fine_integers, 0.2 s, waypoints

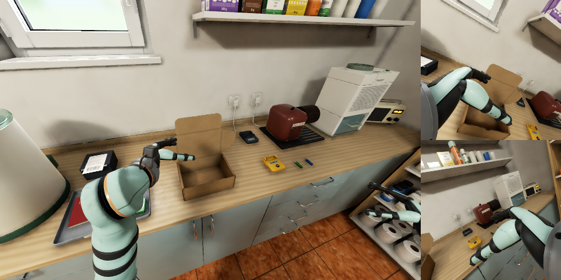R 245 -531 206, 81 51 -30, 57 -80 18, 81, tips 13 -10 103, 18 89 104, 3 90 105. L 450 -30 315, 38 -87 -31, -91 -41 6, 81, tips 13 10 103, 18 -89 104, 3 -90 105. Base. Head -14 32. Camera 113 -26 585, 78 -20 -59, -24 -97 1
24550,-53130,20603,-22019,-8694,-17081,8060,1259,-1033,10330,1784,8896,10429,338,8961,10529,44982,-3003,31458,17927,-11034,12566,8060,1271,1029,10332,1783,-8903,10426,341,-8953,10525,0,0,0,-2417,5621

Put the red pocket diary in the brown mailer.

24612,-53044,20625,-22033,-8719,-17080,8060,1258,-1031,10331,1785,8896,10429,337,8961,10529,45043,-2906,31436,17911,-11013,12576,8060,1271,1029,10332,1783,-8903,10426,341,-8953,10525,794,-5396,219,-2416,5621
